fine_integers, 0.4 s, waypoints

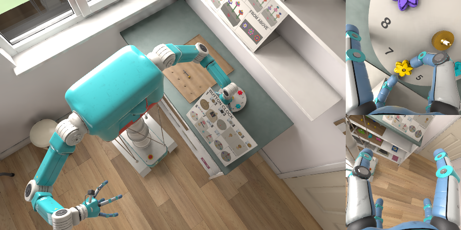R 356 -339 1234, 18 73 -66, 91 -38 -18, 126, tips 0 -73 123, 72 0 123, 0 72 123, -72 0 123. L 338 521 851, 1 0 -100, 17 99 0, 34, tips 0 24 111, 90 0 114, 0 -22 111, -88 0 115. Base. Camera 521 -137 2346, -22 22 -95, 68 73 1
35552,-33863,123392,-20798,-12617,-7759,12610,0,-7261,12319,7238,0,12328,0,7241,12326,-7243,0,12326,33755,52076,85064,2675,31250,4,3350,0,2450,11133,8998,0,11375,0,-2240,11119,-8834,0,11483,0,0,0

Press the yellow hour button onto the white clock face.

35554,-33865,123392,-20801,-12608,-7740,12610,0,-7253,12323,7235,0,12329,0,7235,12329,-7235,0,12329,33806,52073,85449,2673,31250,5,3434,0,2487,11135,9555,0,10838,0,-2271,11127,-9534,0,10983,16,7,0
